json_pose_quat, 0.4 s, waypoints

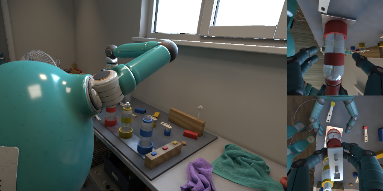R 388 -159 207, 5 1 -100, 85 -52 4, 26, tips 0 -24 145, 12 21 146, -12 18 146. L 411 -126 114, -48 -69 -54, 82 -57 -1, 80, tips 0 49 145, 12 -48 147, -12 -48 147. Base. Camera -514 -393 510, 95 6 -31, 9 -99 8
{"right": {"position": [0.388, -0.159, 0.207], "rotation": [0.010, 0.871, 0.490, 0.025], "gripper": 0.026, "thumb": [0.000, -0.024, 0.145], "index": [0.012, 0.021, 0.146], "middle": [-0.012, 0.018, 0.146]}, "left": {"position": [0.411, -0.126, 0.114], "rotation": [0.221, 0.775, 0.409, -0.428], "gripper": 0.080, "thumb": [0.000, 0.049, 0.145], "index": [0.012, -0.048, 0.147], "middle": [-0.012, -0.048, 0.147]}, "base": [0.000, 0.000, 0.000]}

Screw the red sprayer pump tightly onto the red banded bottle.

{"right": {"position": [0.387, -0.158, 0.204], "rotation": [0.020, 0.998, 0.054, 0.022], "gripper": 0.012, "thumb": [0.000, 0.007, 0.131], "index": [0.012, -0.006, 0.135], "middle": [-0.012, -0.005, 0.137]}, "left": {"position": [0.398, -0.145, 0.099], "gripper": 0.069, "thumb": [0.000, 0.043, 0.145], "index": [0.012, -0.043, 0.147], "middle": [-0.012, -0.043, 0.147]}}
